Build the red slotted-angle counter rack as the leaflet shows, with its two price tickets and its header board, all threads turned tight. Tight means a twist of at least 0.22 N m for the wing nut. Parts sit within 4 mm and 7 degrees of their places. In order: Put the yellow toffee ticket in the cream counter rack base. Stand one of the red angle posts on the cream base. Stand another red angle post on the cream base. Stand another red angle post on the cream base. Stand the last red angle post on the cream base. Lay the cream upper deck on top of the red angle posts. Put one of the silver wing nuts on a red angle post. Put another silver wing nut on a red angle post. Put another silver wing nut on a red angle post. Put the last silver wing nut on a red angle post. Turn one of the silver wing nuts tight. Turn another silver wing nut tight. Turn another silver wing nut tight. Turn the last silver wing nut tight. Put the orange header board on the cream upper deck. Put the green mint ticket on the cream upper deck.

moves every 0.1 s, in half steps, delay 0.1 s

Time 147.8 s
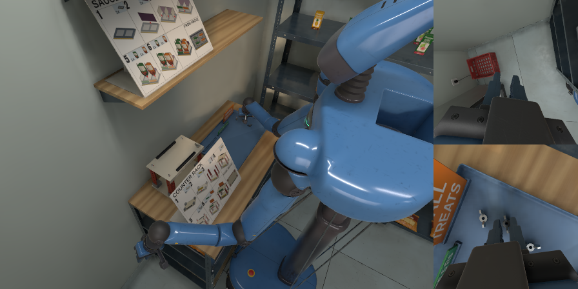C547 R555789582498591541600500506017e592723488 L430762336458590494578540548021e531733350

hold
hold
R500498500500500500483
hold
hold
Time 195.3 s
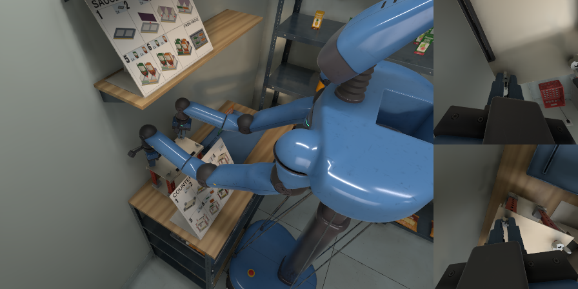C547 R457743490488599507597513478012e540695465 L424744442488599508523510403012e497701394

R500500500488608508500 L502498499492564505500
R500500500488600508500 L502498499498522501500
R500498500493562504500
hold
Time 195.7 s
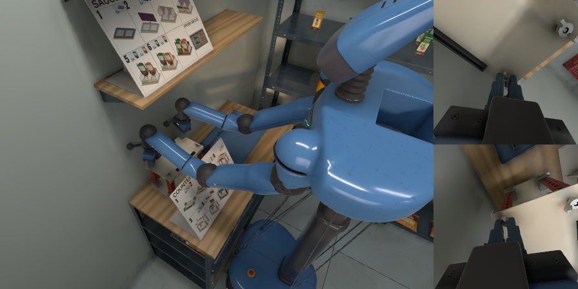C547 R457744490489599507561513422012e540695465 L424744442488599508494507400012e497701394

R500498500501504502500
hold
hold
R502488499505460497511 L500488500503460498511
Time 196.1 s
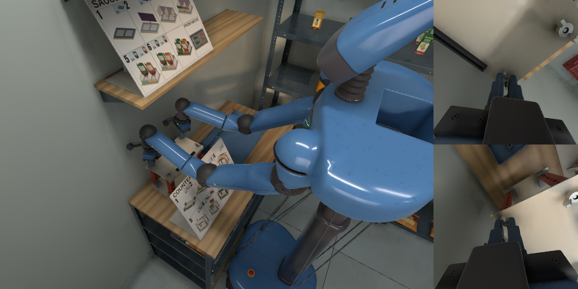C547 R457743490488599508559513421012e540695465 L424744442488599508494507400012e497701394

R502480499508420495500 L500480500508420495500
R500482500512398492500 L500480500512400492500
R501488502513390491500 L502488499513390491500
R502494499513386491500 L500494500515386493500
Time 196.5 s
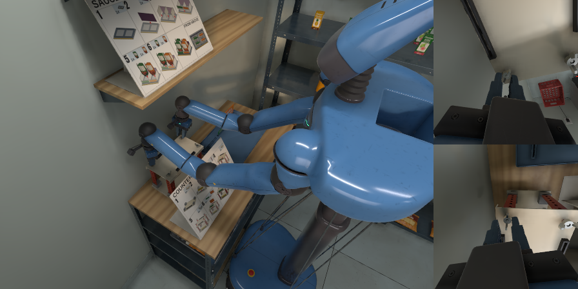C547 R457740490488599508599513491023e540695465 L424740442488599508569514429023e496700394

R500498500513386491500 L500498500513386491500
R500500500513386491500 L500500500513386491500
R500500500513386491500 L500500500513386491500
R502500499515386490500 L502498499513386491500
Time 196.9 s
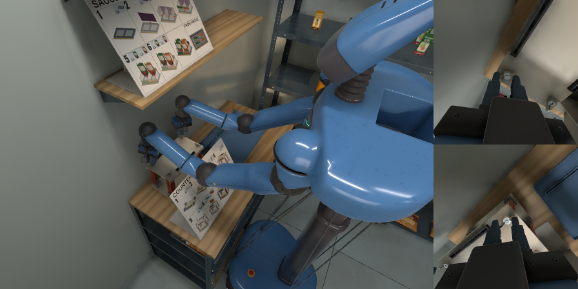C547 R457740490488599507578505562023e540695465 L424740442488599508599512497023e496700394

R502498499515386490500 L502498499513386491500
R502498499513386491500 L502500499513386491500
R500500500513386491500 L500500500513386491500
R500500500513386491500 L500500500513386491500
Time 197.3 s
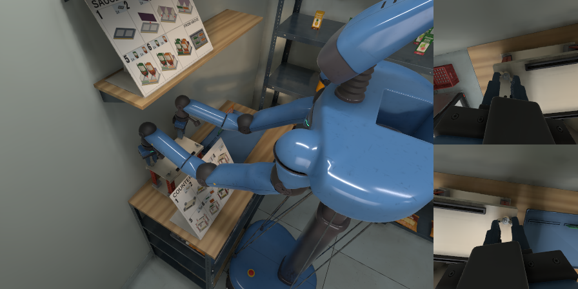C547 R457740490488599507492491599023e540695465 L424740442488599507558501582023e496700394

R500498500513386491500 L500498500513386491500
R500498500513386491500 L500498500513386491500
R502502499513394491500 L500500500515394493500
R502514499508434495500 L502512499509434496500
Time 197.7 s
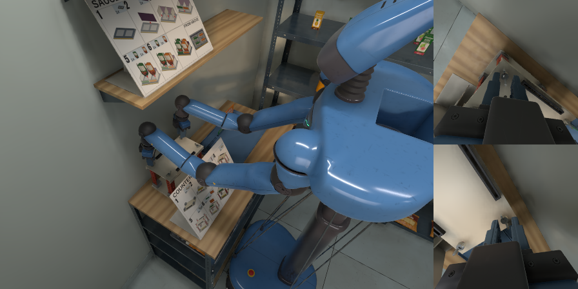C547 R457740490488599507427486567023e540695465 L424740442488599508488491599023e496700394

R502524499502484499489 L502524499502482499489
R500516500497532502500 L500518500497532502500
R499506503492568505500 L501506502492568505500
R500500500491586508500 L500500500490586507500
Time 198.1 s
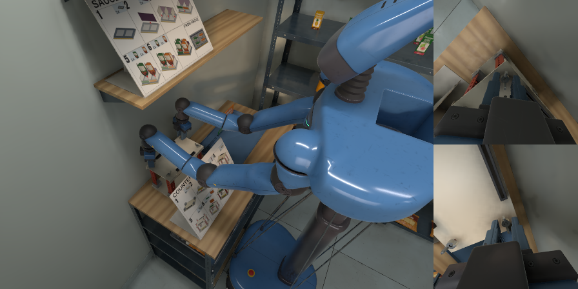C547 R457744490488599507446487583015e540695465 L424744442488599508513494599016e497701394

R502498499490588507500 L500500500490590507500
R500498500490582507500 L500498500490582507497
R500498500492572505500 L500498500492570505500
R500498500495550503500 L500498500493552504500
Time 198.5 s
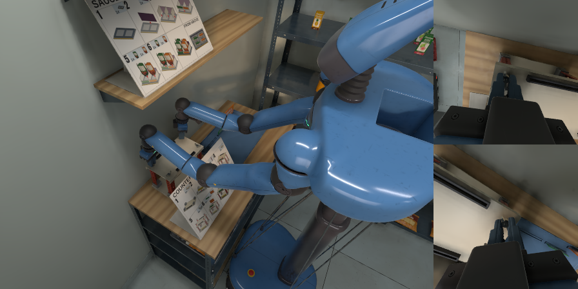C547 R457743490488599508496492600012e540695465 L424744442488599508561501579011e496701394

R500498500497532502500 L500498500495534503500
R500500500497524502500 L500500500497526502500
R500500500497522502500 L500500500498524501500
R500500500497524502500 L500500500498524501500
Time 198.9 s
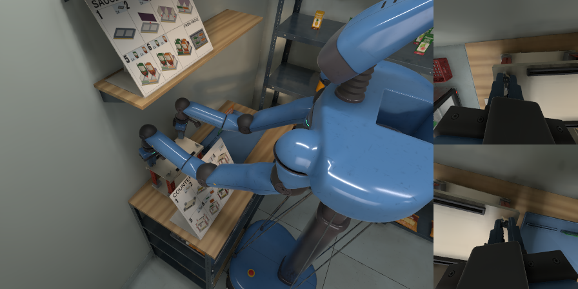C547 R457743490488599507520495598012e540695465 L424744442488599508578504563012e496700394

R500498500497524502500 L500500500497524502500
R500498500498522501500 L500500500497526502500
R500500500498522501500 L500500500497526502500
R500500500500498500500 L500500500500498500494
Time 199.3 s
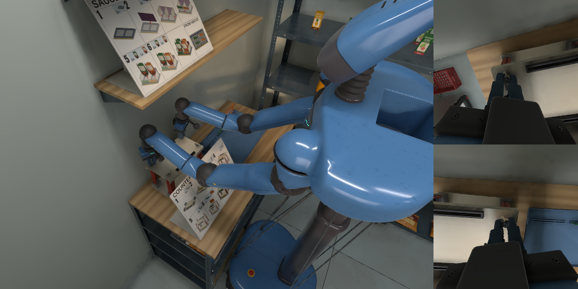C547 R457743490489599507535497594012e540695465 L424744442488599507586506551012e496700394

L500500500502488499497
hold
hold
hold
